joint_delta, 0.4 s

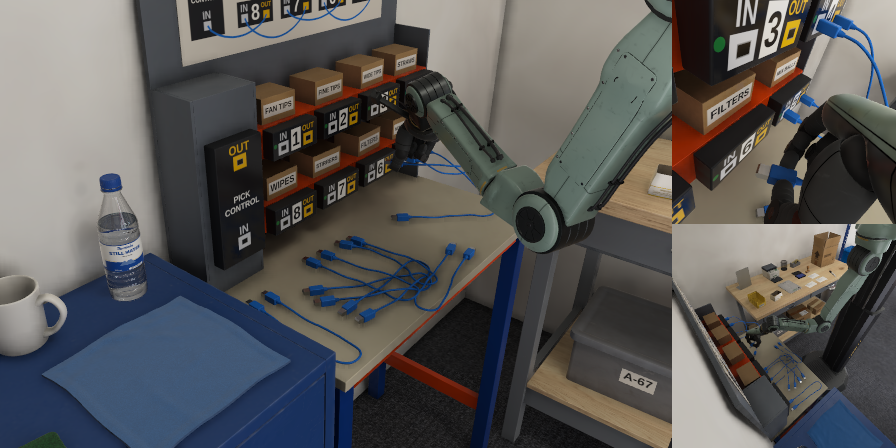R joints 13 15 100 -21 -80 60, 663 -184 141, 29 12 -95, 36 -93 -1, 2, tips 23 40 128, 26 70 131, 8 53 77, -14 51 68. Torso joints 735. Base. Camera -176 830 714, 63 -61 -48, -69 -72 2

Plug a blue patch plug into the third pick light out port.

R515591518437355547498t502519490i502481488m500502499r500500500 B500500500
